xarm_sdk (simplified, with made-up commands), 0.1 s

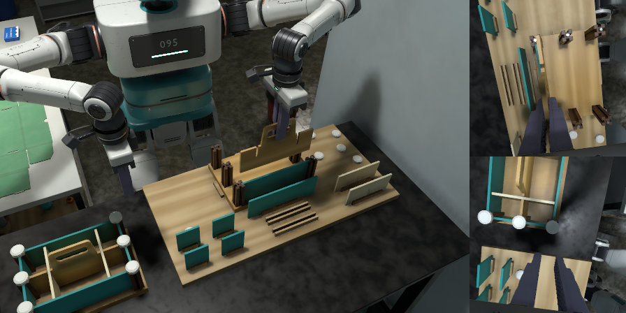R 444 -194 216, 0 0 -100, -100 -10 0, 22. L 429 212 254, 1 0 -100, -100 -9 -1, 6. Base. Camera 1124 -184 986, -64 25 -72, 34 94 2
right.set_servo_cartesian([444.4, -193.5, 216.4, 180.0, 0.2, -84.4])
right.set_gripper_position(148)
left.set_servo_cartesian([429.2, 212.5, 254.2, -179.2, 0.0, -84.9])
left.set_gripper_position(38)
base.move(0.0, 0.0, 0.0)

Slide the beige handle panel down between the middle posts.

right.set_servo_cartesian([444.5, -193.3, 216.8, 180.1, 0.2, -84.4])
left.set_servo_cartesian([384.8, 207.6, 247.2, -179.8, -0.1, -84.8])
left.set_gripper_position(1)
